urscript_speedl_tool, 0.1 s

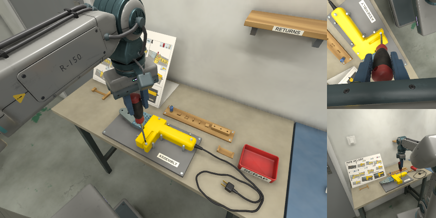R -79 338 317, 0 100 -1, -84 -1 -54, 32. Camera 567, -2 74 67, 100 3 0

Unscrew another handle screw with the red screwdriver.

speedl(in_tool([0.008, -0.009, 0.001, -0.03, -0.05, 2.26]), a=5)
rq_move(202)
